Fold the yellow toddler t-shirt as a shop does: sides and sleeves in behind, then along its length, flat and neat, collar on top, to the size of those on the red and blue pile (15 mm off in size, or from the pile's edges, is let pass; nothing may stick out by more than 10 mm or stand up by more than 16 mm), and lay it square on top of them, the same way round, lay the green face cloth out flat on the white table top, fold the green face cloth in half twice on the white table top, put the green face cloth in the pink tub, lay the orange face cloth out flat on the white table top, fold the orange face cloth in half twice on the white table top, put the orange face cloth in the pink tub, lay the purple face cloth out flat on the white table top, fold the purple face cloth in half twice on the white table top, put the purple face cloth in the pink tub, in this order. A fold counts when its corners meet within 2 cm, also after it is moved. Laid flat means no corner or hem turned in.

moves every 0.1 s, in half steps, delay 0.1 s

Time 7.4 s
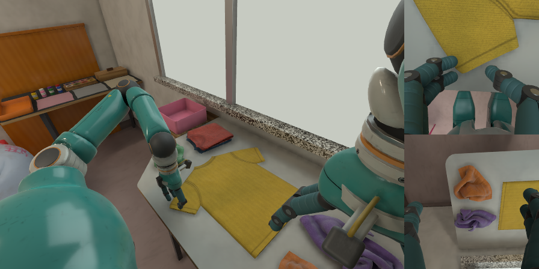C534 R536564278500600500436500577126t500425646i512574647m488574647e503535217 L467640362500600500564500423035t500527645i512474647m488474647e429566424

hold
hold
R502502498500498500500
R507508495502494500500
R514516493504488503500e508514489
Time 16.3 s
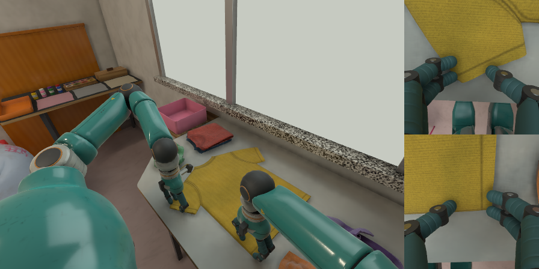C534 R524645325500600500564500423039t500472645i512527646m488527647e551575256 L468645362500600500564500423036t500527646i512473646m488473647e430570424

Rt500518494i500486496m500486496 Lt500491498i500507499m500507499
Rm500488497 Lt500492498i500507499m500507499
Rt500506499i500494500m500494499 Lt500492498i500507499m500507499
Rt500499502i500499501m500499501 L500502500t500496500i500504500m500504500
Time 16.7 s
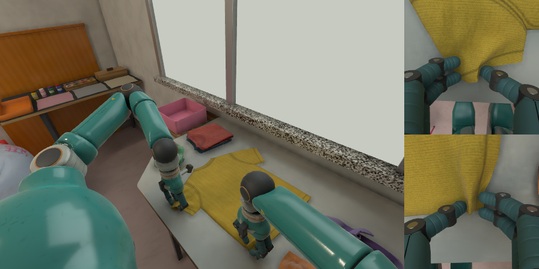C534 R523646325500600500564500423011t500487641i512515643m488515644e551576256 L468645363500600500564500423023t500519644i512479645m488480646e430570424

R500498500t500497503i500501502m500502502 Lt500499500i500502500
Rt500494503i500504502m500505502 Lt500504501i500498501m500498500
Rt500491503i500507502m500507502 Lt500507502i500496502m500495501
Rt500491502i500508502m500508501 Lt500508502m500494501
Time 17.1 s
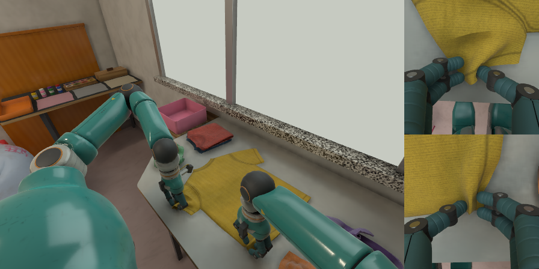C534 R523646325500600500564500423013t500485643i512515645m488515645e551575256 L468645363500600500564500423016t500516643i512482645m488483645e430570424

Ri500508502m500506501 Lt500507502i500495502
Ri500507502 Lt500506502i500495502
Rt500501500i500503501m500500501 Lt500500501i500500501m500501500
Rt500505499i500497500m500496499 Lt500494499i500504499m500505499
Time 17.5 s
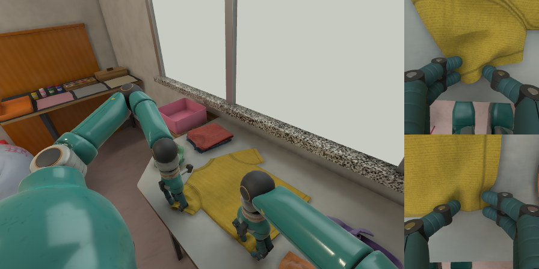C534 R523645325500600500564500423028t500477645i512521646m488522646e551575256 L468645362500600500564500423027t500523645i512480646m488478646e430570424

Rt500511497i500492498m500492498 Lt500489497i500507498m500508498
Rt500513495i500490497m500489496 Lt500490497i500508498m500508498
Rt500514495i500489497m500489497 Lt500491497i500507498m500507498
Rt500507498i500494499m500494499 Lt500496500i500504500m500504500
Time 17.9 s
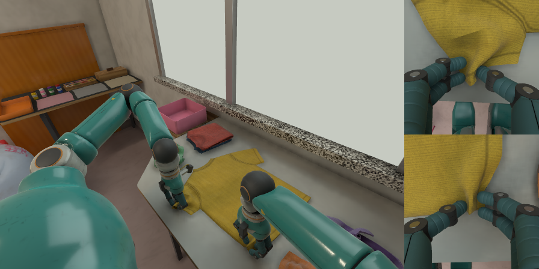C534 R523646325500600500564500423009t500488642i512514644m488514644e551575256 L468646363500600500564500423010t500513643i512486645m488486644e430570424

Ri500496500m500497500
Rt500500502i500499501m500499501 Lt500501501i500500501m500500501
Rt500499502m500500501 Lt500501501i500500501m500500501
Rt500498502i500500501m500501501 Lt500502501
Rt500501500i500499500m500499500 Lt500499500i500502500m500502500
Rt500500501m500500501 Lt500498500
Rt500503499i500497499m500497499 Lt500494498i500505498m500506498
Rt500505498i500496499m500496499 Lt500491496i500507497m500508497
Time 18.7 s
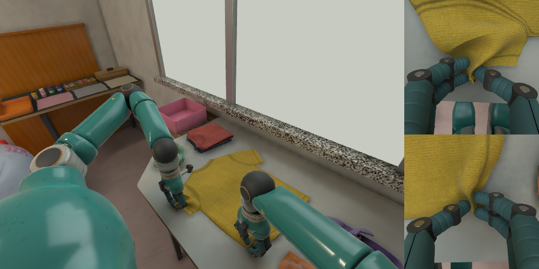C534 R523646325500600500564500423003t500490643i512510645m488510645e551575256 L468645363500600500564500423004t500510643i512490645m488489645e430570424

Rt500510495i500492497m500492497 Lt500486493i500512495m500512495
Rt500511495i500491497m500491497 Li500511496m500510496
Rt500516492i500487495m500488495 Lt500484492i500513495m500512495
Rt500516492i500487495m500488495 Lt500483491i500514494m500512495
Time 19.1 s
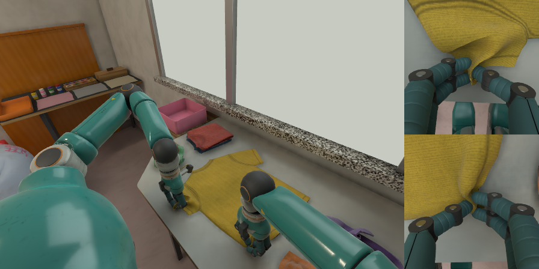C534 R523646325500600500564500423000t500494642i512507644m488507644e551575256 L468646363500600500564500423000t500508643i512492645m488492644e430570424

Ri500486494m500488495
Rt500516491m500487494 Lm500513495
Ri500486493 Lm500513494
Lt500482491
hold
Li500515494
Lt500482490i500515493
R500498500 L500498502m500514494
R500492500 L500490502
R502486500 L502482502
R502484500 L504478503e495482497
